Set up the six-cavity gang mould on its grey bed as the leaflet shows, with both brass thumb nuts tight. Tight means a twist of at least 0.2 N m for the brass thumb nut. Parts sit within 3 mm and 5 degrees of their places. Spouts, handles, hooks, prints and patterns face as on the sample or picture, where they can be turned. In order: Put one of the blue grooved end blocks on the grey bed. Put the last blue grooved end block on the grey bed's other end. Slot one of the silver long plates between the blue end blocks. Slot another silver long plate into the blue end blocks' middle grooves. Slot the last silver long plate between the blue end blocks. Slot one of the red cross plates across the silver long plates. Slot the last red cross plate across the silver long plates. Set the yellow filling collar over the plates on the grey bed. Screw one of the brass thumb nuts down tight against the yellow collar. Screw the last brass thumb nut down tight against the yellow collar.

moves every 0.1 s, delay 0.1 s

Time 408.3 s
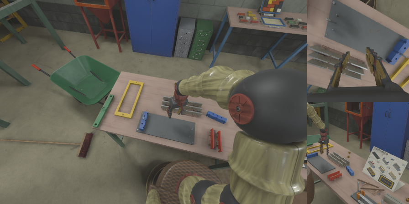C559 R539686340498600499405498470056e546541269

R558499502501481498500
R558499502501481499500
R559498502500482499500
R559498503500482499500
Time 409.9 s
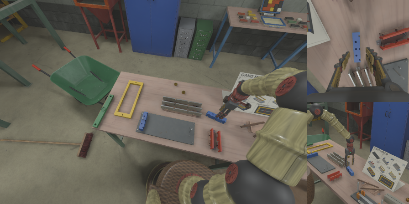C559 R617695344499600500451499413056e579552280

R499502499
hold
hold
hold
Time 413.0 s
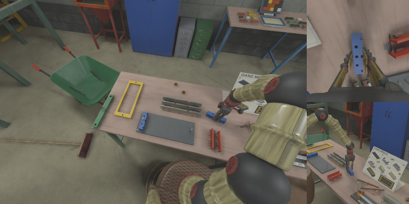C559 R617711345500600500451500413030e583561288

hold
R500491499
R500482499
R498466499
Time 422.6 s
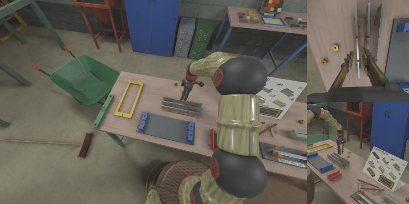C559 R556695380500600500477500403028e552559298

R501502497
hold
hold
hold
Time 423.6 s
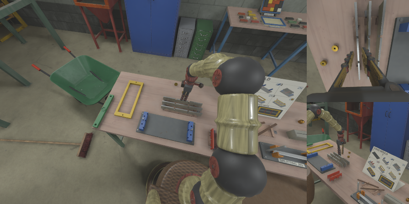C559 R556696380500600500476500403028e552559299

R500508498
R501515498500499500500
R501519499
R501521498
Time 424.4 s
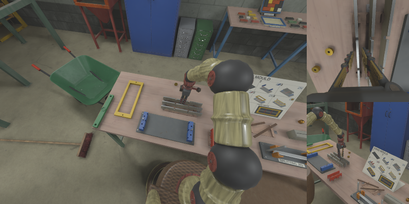C559 R556709380500600500477500403024e552566304

hold
hold
R501498498501500500491
hold
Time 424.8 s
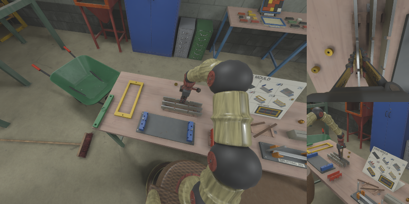C559 R556709380500600500477500403008e552566304

hold
R500498499
hold
hold
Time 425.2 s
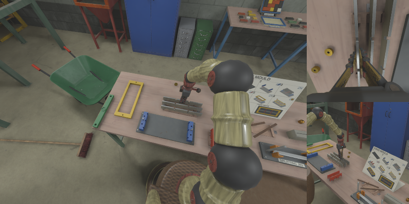C559 R556709380500600500477501403007e552566304

hold
R501491499
R501483499
R501470499
R500462498
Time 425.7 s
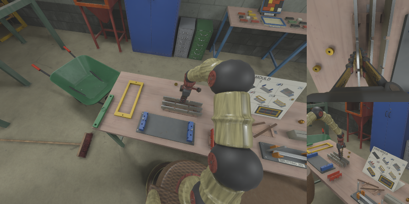C559 R556705380500600501477501403007e552563301

R497464495
R493474489
R484487478499500501500
R476494469
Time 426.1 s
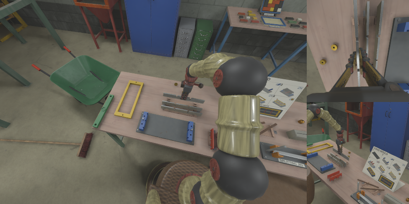C559 R554693377500600501477501403007e550556294

R470497460
R467497456
R465497454
R465498454
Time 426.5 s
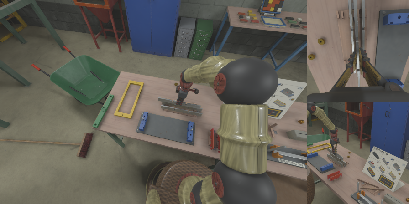C559 R542693361500600501477501403007e544549284

R467498457
R470498461
R476498469
R483500476
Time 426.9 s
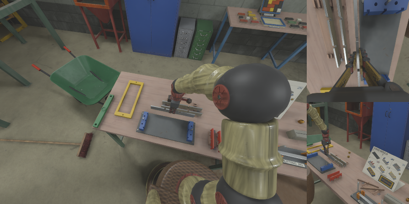C559 R528693345500600501477501403007e540545275

R490503486499500501500
R496505493
R499503497
hold
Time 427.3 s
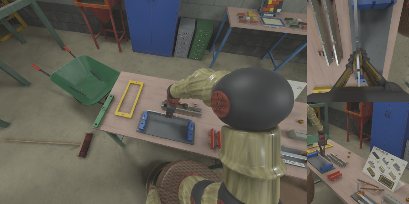C559 R525695340500600500477500403007e538545274

hold
hold
R501498499
hold
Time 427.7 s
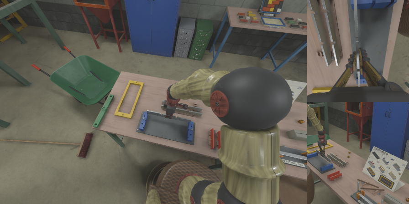C559 R524695340500600500477500403007e538545274

hold
hold
hold
hold
hold
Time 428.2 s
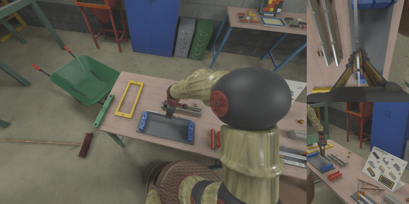C559 R525696340500600500477500403007e538545274

hold
R500500499500500499500
R499502498500500497500
R499502498
R500501499500500498500
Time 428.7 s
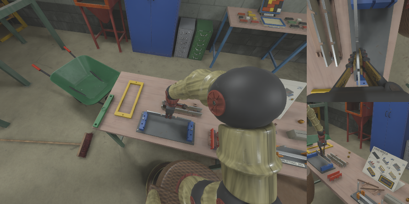C559 R524697339502600499477500403007e537546275

R501500499
R501500499499500499500
R499500499
R498500499
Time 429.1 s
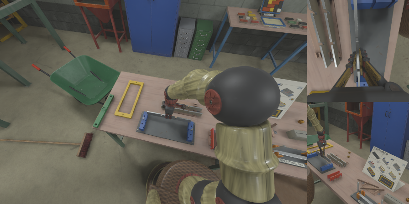C559 R524698340504600498477499403007e536547277

R499501499501500501500
R500502498501500502500
R502504498501500503500
R502505498
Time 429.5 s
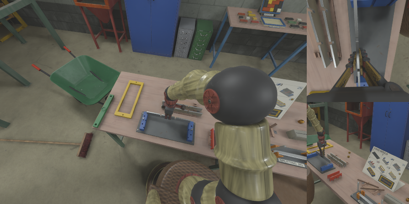C559 R524700340502600499477500403007e537547277

hold
R501499499
hold
hold
R501501499500500501500
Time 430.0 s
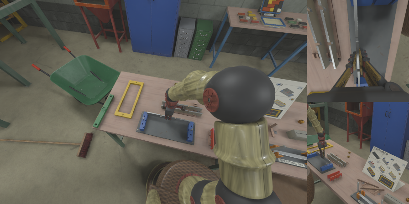C559 R524701339501600499477500403007e537548278

R501506499
R501509499
R501510499
R501508498
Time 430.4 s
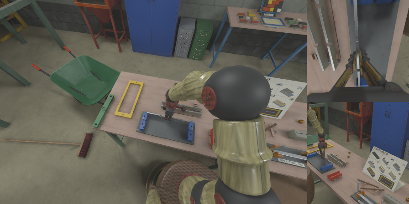C559 R524704340500600499477499403007e537550281

R501507498
R500504499
R500503499
R500500499
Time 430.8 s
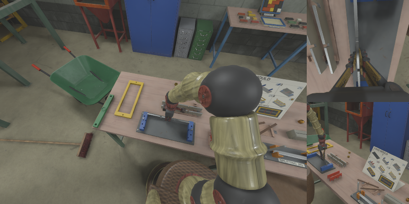C559 R524708340500600499477499403007e536552283

hold
hold
R501500498500500500512
hold
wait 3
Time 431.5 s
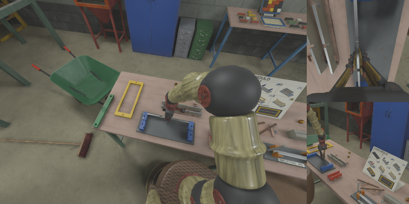C559 R524708340500600500477500403008e536552283

hold
hold
hold
R500495499
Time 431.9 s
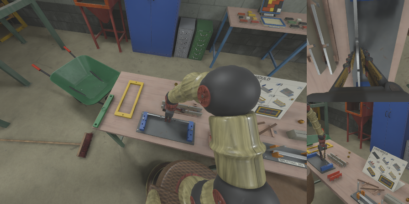C559 R524709339500600499477499403019e536552283

R500489499
R501479500
R502468499
R505466502500500500508
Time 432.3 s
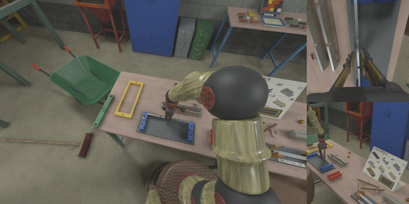C559 R524701340500600500477500403019e537548278

R510472508
R519483517
R528492527
R535497535
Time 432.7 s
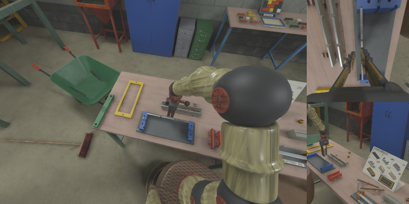C559 R531693347500600500477500403019e541546278

R539499537
R539499536
R537498534
R531499528
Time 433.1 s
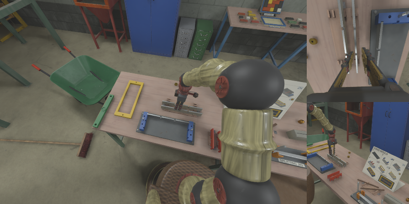C559 R546693362500600499477499403027e547551287

R524500522
R516502514
R509505507
R504505501
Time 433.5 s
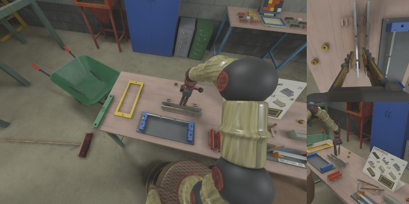C559 R553695369500600499477499403027e550554292

R501502499
hold
R500498499501500500500
hold
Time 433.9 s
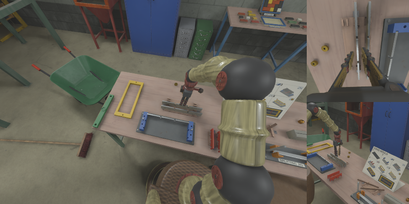C559 R554696369500600500477500403027e551555292

hold
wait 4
R501503498
R501508498
R501515499
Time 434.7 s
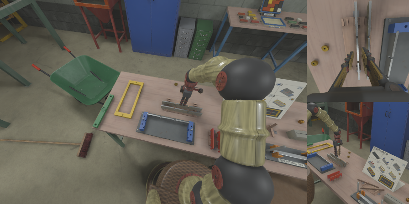C559 R554698369500600500477500403027e551556293

R501519500
R501521498
R501519498501500500480
R500513498
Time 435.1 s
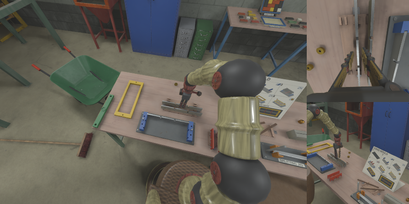C559 R554706369500600500477500403027e551560297

R500508498
hold
R501500499
hold
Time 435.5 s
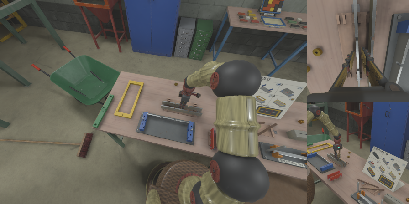C559 R554709369500600501477501403016e551561298

R501498499500500500483
hold
hold
hold
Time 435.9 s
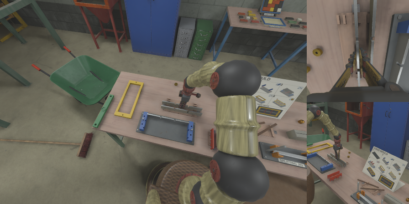C559 R554709369500600500477500403007e551561298

hold
hold
hold
hold
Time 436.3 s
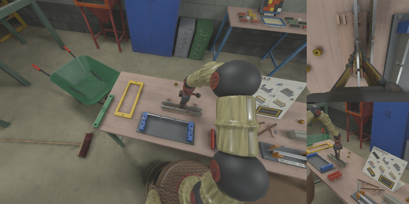C559 R554709369500600500477501403007e551561298

hold
hold
R500497498
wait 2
R501497499
hold
R501496499
R500491498
R500484498
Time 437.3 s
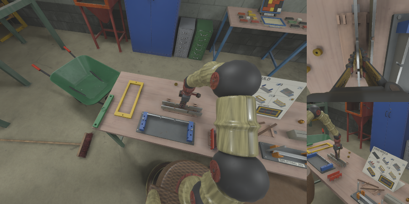C559 R554709369500600500477500403007e551560297

R500470499
R500458498
R498448497
R495447491
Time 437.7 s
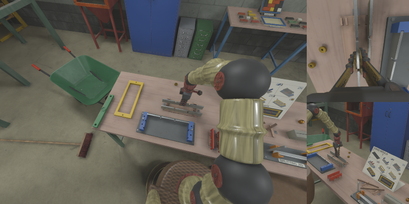C559 R554696368500600501477501403007e550553289

R489452484
R483460476499500500500
R476471467
R471480461
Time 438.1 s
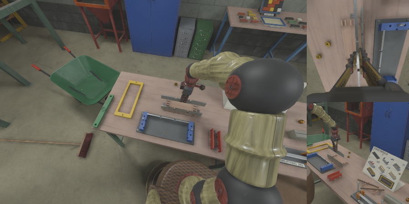C559 R548678362501600501477501403007e547543276

R469490457
R468495456499500501500
R468499455
R469502456
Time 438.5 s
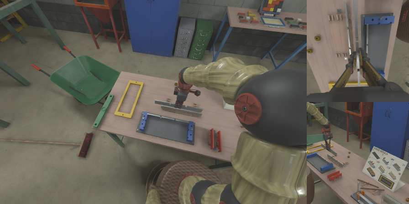C559 R535675345501600501477501403007e543538262

R472509460
R476516466
R482524474
R488529482
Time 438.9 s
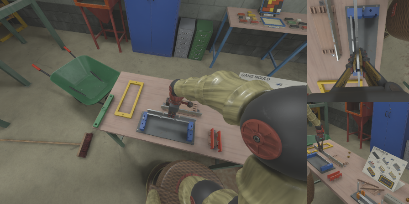C559 R524680330501600500477500403007e540538258

R493530489
R497528494500500501500
R499519497
R501511498
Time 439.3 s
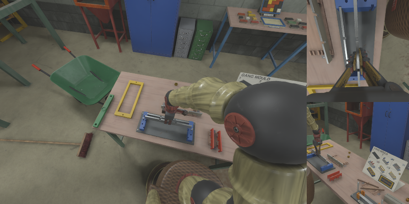C559 R521693326500600499477499403007e538542264

R501503498
hold
hold
hold
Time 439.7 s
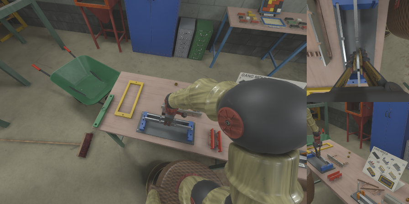C559 R521695326500600500477500403007e538542265

hold
hold
R501498499
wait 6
R500501499500500499500
R500503499500500498500
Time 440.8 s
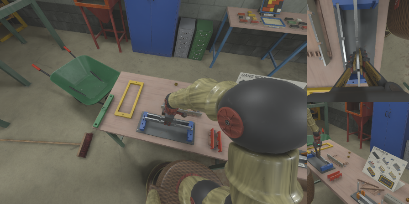C559 R521696326500600500477500403007e538542266

R500504498500500498500
R500502499500500498500
hold
R500499499500500499500
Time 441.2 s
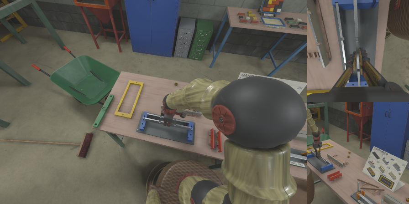C559 R521698326503600499477500403007e536543267

R499500499
R498501499
R499501500500500501500
R501502499501500502500
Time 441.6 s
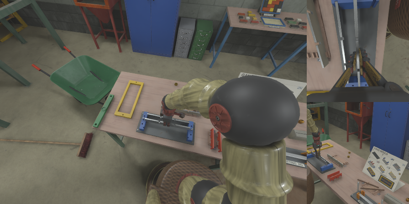C559 R520699326504600499477500403007e536544268

R502504499501500503500
R502504498501500502500
R501502498
hold
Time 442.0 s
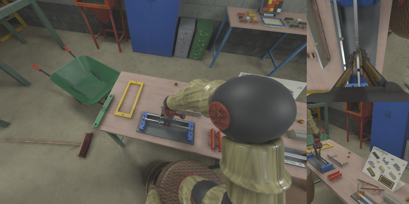C559 R521701326501600500477500403007e536545269

R501498499
hold
R501498499
R501501499
R501505499500500501500
